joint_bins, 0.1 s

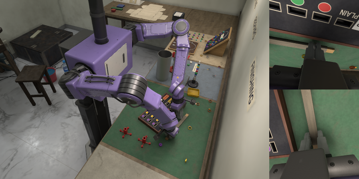R joints 113 -1 25 95 -29 -18 -31, 474 -34 17, 6 25 -97, 97 -23 0, 19. L joints 106 24 40 107 -99 -45 -88, 488 114 29, 29 -7 -95, 22 98 0, 5. Torso joints 799. Base. Camera 563 -606 930, -34 62 -70, 88 47 -1

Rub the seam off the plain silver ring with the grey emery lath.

128 127 128 128 128 128 129 0 127 129 128 130 122 127 133 0 128 128 128 128
